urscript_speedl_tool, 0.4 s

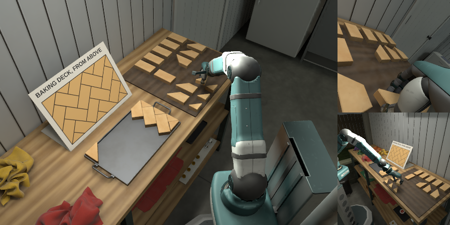R 194 1036 1117, -12 99 10, 6 -9 99, 26, tips 15 24 124, 21 61 125, 5 69 125. Base. Camera 1114, 2 76 65, 100 -3 0

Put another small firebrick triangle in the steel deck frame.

speedl(in_tool([0.230, -0.149, 0.020, 0.05, 0.03, -0.38]), a=5)
rq_move(224)
set_thumb([0.000, 0.000, 0.000])
set_index([0.000, 0.000, 0.000])
set_middle([0.000, 0.000, 0.000])
set_base([0.000, 0.000, 0.000])
